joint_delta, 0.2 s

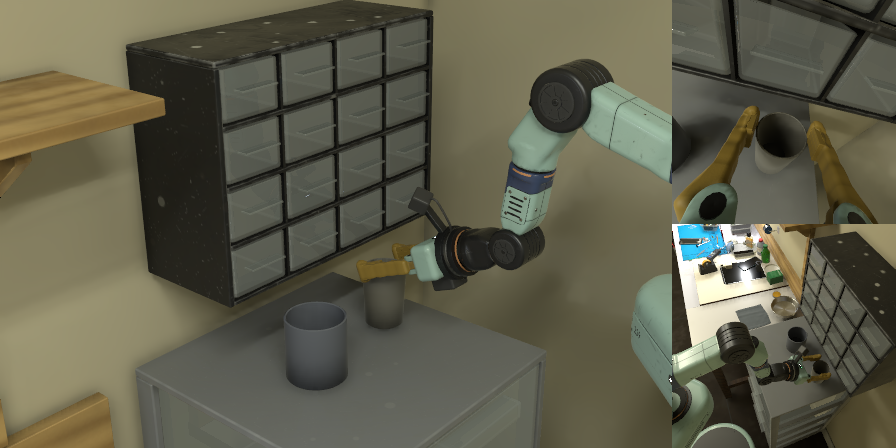R joints 46 60 112 0 -59 0, 389 -337 977, 65 -66 -38, -72 -70 0, 60. Torso joints 812. Camera 511 864 1531, -4 -92 -38, -100 5 -2

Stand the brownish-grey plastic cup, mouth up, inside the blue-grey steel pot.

R479462593545441497493
